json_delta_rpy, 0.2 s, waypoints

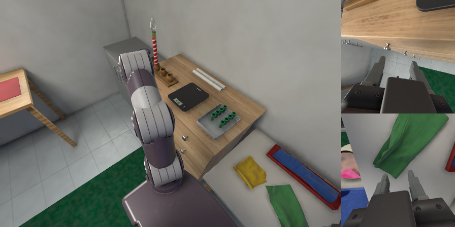R 411 -318 141, 5 -2 -100, 98 17 5, 45. L 258 602 162, 45 52 -73, 3 -82 -57, 59. Base. Head 52 52. Camera -12 60 823, 38 48 -79, 79 -62 0

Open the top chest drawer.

{"right": {"position": {"x": -0.4, "y": -0.8, "z": -1.0}}, "left": {"position": {"x": 1.8, "y": 61.8, "z": -41.8}, "rotation": {"roll": -1.1, "pitch": -6.5, "yaw": -5.2}}, "base": {"forward": 0.6, "left": -0.7, "turn_left": 0.0}, "head": {"pan": -0.1, "tilt": 0.0}}
